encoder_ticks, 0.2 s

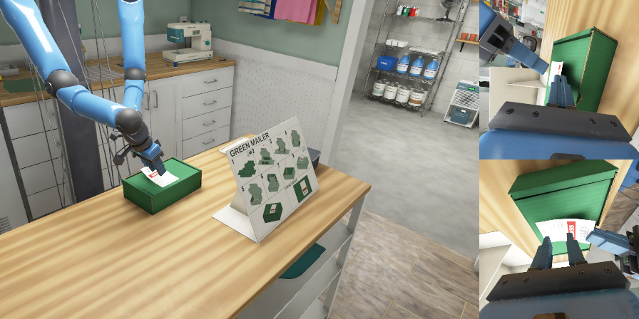R joints -9 33 58 26 -91 -87, 605 -36 124, -6 43 -90, -99 -11 1, 30. L joints -37 -5 86 -54 -28 158, 530 -22 104, 89 -21 -40, -42 -5 -91, 0. Torso joints 818. Base. Camera 1436 -585 711, -57 66 -48, 73 68 8
1948,2419,2713,2343,1017,1055,30,1625,1993,3031,1439,1734,3851,0,818,0,0,2048

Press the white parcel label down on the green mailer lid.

1923,2446,2626,2345,1068,1052,30,1620,1995,3008,1402,1742,3894,0,818,0,0,2048
